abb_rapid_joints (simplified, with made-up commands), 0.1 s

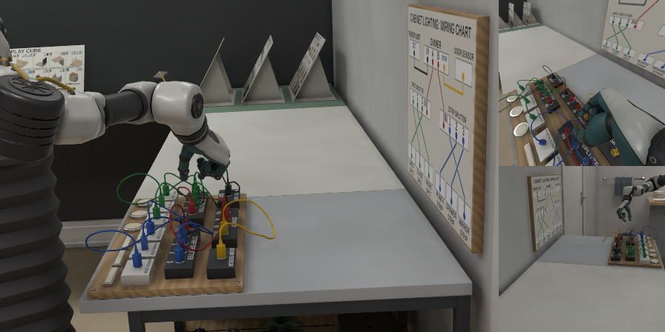R joints -17 75 132 71 -44 48, 379 -252 995, -14 55 -82, 99 7 -12, 12, tips 15 27 125, 15 66 126, 7 43 74, -10 40 66, -21 40 59. Torso joints 399. Base. Camera -196 -1493 1363, 47 84 -25, 86 -50 -6
MoveAbsJ [-17.5,74.6,131.8,71.1,-43.7,47.7], v10, fine, tool0;
g_MoveTo 11.9;
Set_thumb [15.1,27.5,124.9];
Set_index [15.4,65.7,125.6];
Set_middle [6.5,43.0,73.8];
Set_ring [-9.7,40.4,65.8];
Set_little [-21.1,39.6,59.4];
Set_torso [398.5];
Set_base [0.0,0.0,0.0];

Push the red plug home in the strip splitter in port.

MoveAbsJ [-26.7,67.9,132.3,56.1,-33.3,54.4], v600, fine, tool0;
g_MoveTo 12.0;
Set_thumb [15.3,27.7,124.8];
Set_index [15.2,65.4,125.5];
Set_middle [6.5,43.1,74.0];
Set_ring [-9.7,40.5,65.7];
Set_little [-20.9,39.6,59.5];
Set_base [-0.1,0.0,0.0];
